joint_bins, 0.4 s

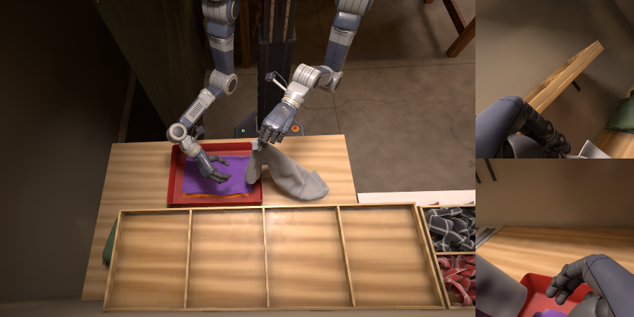R joints 24 17 10 75 55 -85 -24, 493 -228 157, -6 74 -67, 100 9 1, 34, tips 15 22 124, 23 71 125, 6 71 125, -10 40 66, -21 39 60. L joints -22 21 -14 111 3 -61 3, 489 -90 364, 44 -32 -84, -68 49 -55, 0, tips 14 -44 124, 25 -51 126, 6 -45 123, -11 -43 56, -22 -42 51. Torso joints 712. Base. Camera 884 -131 1134, -41 -5 -91, 1 100 -6

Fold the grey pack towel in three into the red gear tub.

127 126 129 130 129 130 131 108 128 124 128 128 132 128 128 132 128 128 128 128 128 128 128 128 128 128 128 128 128 128 0 128 128 128 128 128 128 128 128 128 128 128 128 128 128 128 128 128 128 128
